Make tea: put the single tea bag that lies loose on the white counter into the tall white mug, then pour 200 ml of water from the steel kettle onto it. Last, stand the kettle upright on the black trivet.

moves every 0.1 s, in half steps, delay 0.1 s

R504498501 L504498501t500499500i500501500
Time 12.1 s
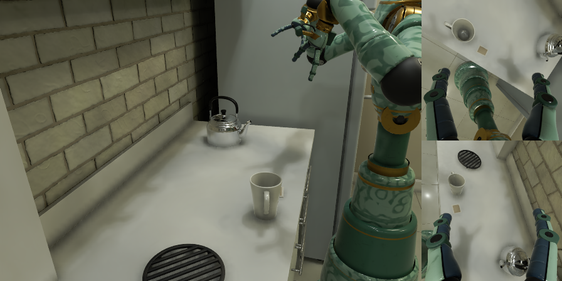C523 R556534513437557448422457546083t500451596i500549597e600555575 L553542456464591521482471594083t500550596i500451597e586539398

L499504506504504501500t500497501i500503501
L489514512507510504500t500488503i500518504e509510498
L474536525514518510500t500497500i500505500e514532503
L456560539521528515500t500497499
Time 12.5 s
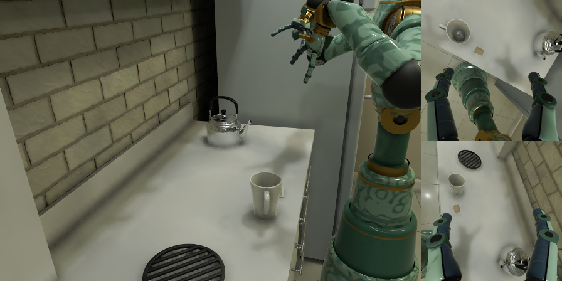C523 R556534513437557448422457546083t500451596i500549597e600555575 L551545458464589527488467594074t500543598i500458599e587541398

L446584545522534520500t500501498i500497497
L447602543518532527500t500498499i500500498
L461614536511526531500t500497499i500502499
L475622529502520533500t500490501i500514501
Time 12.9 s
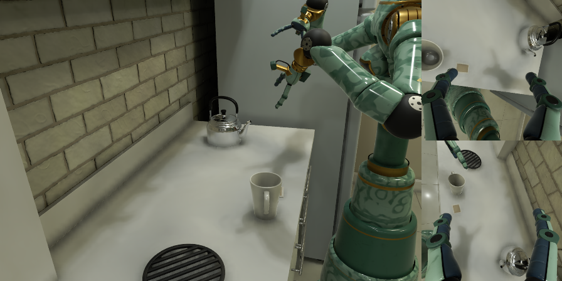C523 R556534513437557448422457546083t500450596i500549597e600555575 L539564467459577548515454587072t500542597i500459597e592558403

L491626520494518532500t500478500i500532498
L506628516486516532500t500494501i500511501
L522626509478516530500t500506499i500491499
L536622504473516528500t500513499
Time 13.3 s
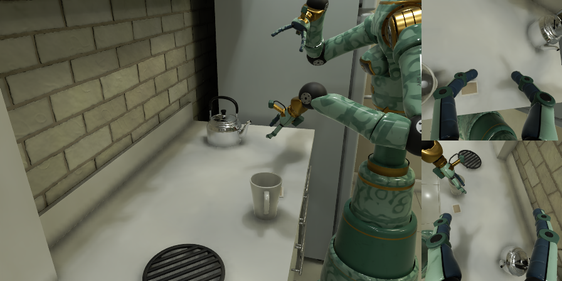C523 R556534513437557448422457546083t500450596i500549597e600555575 L537592471449570550537465586038t500528597i500479597e605570408

L546618497469516526500
L551616492468518523500
L532606495473514518500e549534545
L501594504483508510500e526546564
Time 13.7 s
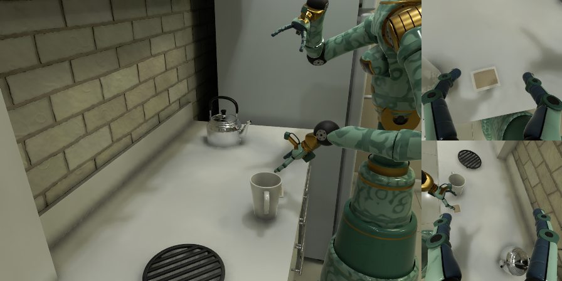C523 R556534513437557448422457546083t500450596i500549597e600555575 L546618470442570541552493585066t500539596i500462597e618575412

L483572510491504504500e498536553
L481544510
L488520505
L498506501500500500500
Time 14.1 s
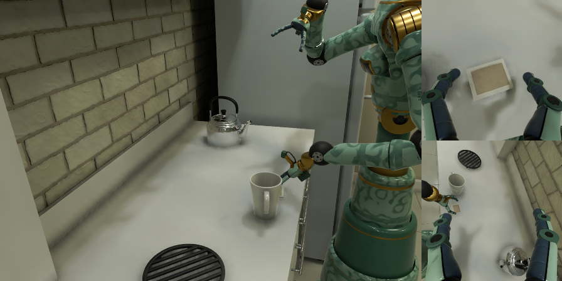C523 R556534513437557448422457546083t500451596i500549597e600555575 L543632472441571538554500584067t500539596i500461597e620583422

hold
hold
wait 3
L502496500
hold
